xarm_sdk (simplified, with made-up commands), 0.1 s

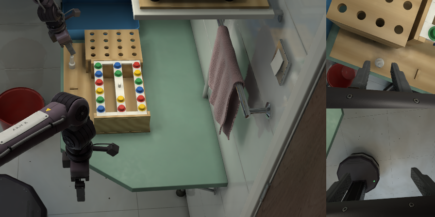R 419 -308 1063, 0 0 -100, 0 -100 0, 110. L 375 433 859, 33 10 -94, 29 -96 0, 37. Base. Camera 446 -1114 2317, 14 64 -76, 99 -10 9
right.set_servo_cartesian([418.6, -308.0, 1063.2, 179.8, -0.3, 0.0])
right.set_gripper_position(850)
left.set_servo_cartesian([374.7, 433.2, 859.1, 179.9, -20.2, 16.9])
left.set_gripper_position(288)
base.move(0.0, 0.0, 0.0)

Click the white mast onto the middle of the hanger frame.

right.set_servo_cartesian([419.7, -307.8, 1062.8, 179.8, -0.3, 0.0])
left.set_servo_cartesian([373.8, 433.9, 846.2, 180.1, -19.9, 16.9])
base.move(0.1, 0.0, 0.0)
